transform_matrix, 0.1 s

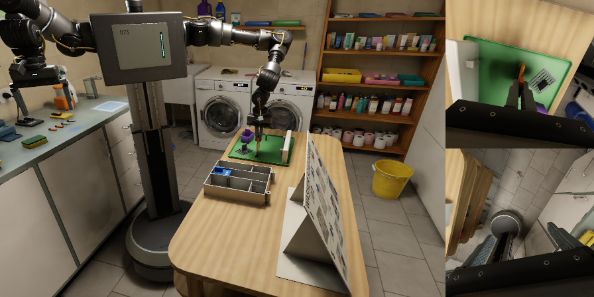R 402 -341 1226, 0 0 -100, 0 -100 0, 110. L 340 446 927, 0 0 -100, -67 -74 0, 7. Base. Camera 1299 -148 1488, -81 34 -48, 40 92 -2
right matrix: 1.000 -0.001 -0.001 0.402 -0.001 -1.000 -0.001 -0.341 -0.001 0.001 -1.000 1.226; gripper: 0.110
left matrix: 0.742 -0.671 0.000 0.340 -0.671 -0.742 0.004 0.446 -0.003 -0.003 -1.000 0.927; gripper: 0.007
base: 0.000 0.000 0.000

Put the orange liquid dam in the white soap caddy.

right matrix: 1.000 -0.001 0.000 0.402 -0.001 -1.000 -0.001 -0.342 0.000 0.001 -1.000 1.226
left matrix: 0.742 -0.670 -0.003 0.346 -0.670 -0.742 0.006 0.437 -0.006 -0.003 -1.000 0.974; gripper: 0.000
